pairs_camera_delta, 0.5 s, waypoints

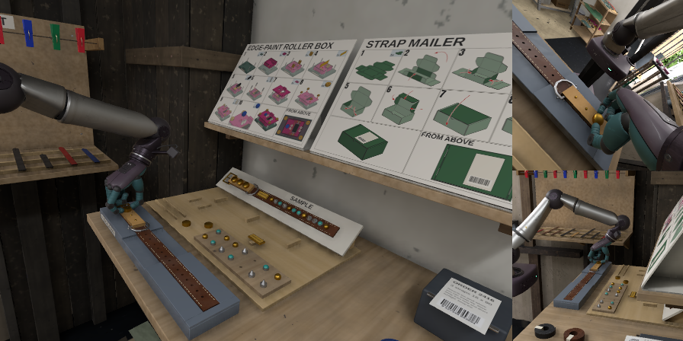R -348 111 786, -9 95 30, -55 20 -81, 10, tips 18 29 107, 18 63 108, 6 43 74, -10 40 66, -22 39 59. Base. Camera 402, 8 -95 -30

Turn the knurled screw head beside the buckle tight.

position x=+1 y=-1 z=+2 rotation rx=-3.6 ry=+38.0 rz=+11.7 grip=-10 thumb thumb_x=+0 thumb_y=+9 thumb_z=-4 index index_x=+2 index_y=-9 index_z=-4 middle middle_x=+0 middle_y=+0 middle_z=-3 ring ring_x=+0 ring_y=+0 ring_z=-3 little little_x=+1 little_y=+0 little_z=-3 | base forward=+0 left=+0 turn_left=+0.0
